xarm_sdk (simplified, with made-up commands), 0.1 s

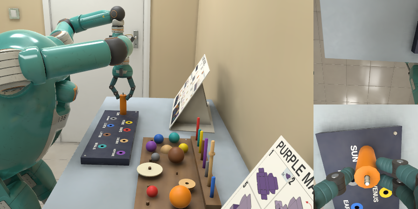R 328 256 104, 0 -1 -100, 100 -4 0, 26, tips 0 -22 145, 12 20 147, -12 21 146. L 283 460 216, 0 0 -100, 0 -100 0, 126, tips 0 75 145, 12 -74 147, -12 -74 147. Base. Camera 482 -1042 508, 0 95 -32, 100 1 3
right.set_servo_cartesian([327.9, 255.6, 104.1, -179.8, 0.3, 87.7])
right.set_gripper_position(172)
right.move_thumb(0.0, -21.8, 145.2)
right.move_index(11.5, 20.4, 146.6)
right.move_middle(-11.5, 21.4, 146.0)
left.set_servo_cartesian([282.9, 460.0, 216.0, 180.0, 0.0, 0.1])
left.set_gripper_position(850)
left.move_thumb(0.0, 75.1, 145.4)
left.move_index(11.5, -74.1, 146.5)
left.move_middle(-11.5, -74.1, 146.5)
base.move(0.0, 0.0, 0.0)

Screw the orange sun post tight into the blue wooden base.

right.set_servo_cartesian([326.9, 255.6, 124.7, -179.9, 0.3, 87.6])
right.set_gripper_position(284)
right.move_thumb(0.0, -33.8, 145.2)
right.move_index(11.5, 33.4, 146.6)
right.move_middle(-11.5, 33.5, 146.1)
left.set_servo_cartesian([282.9, 459.9, 216.0, 180.0, 0.0, 0.1])
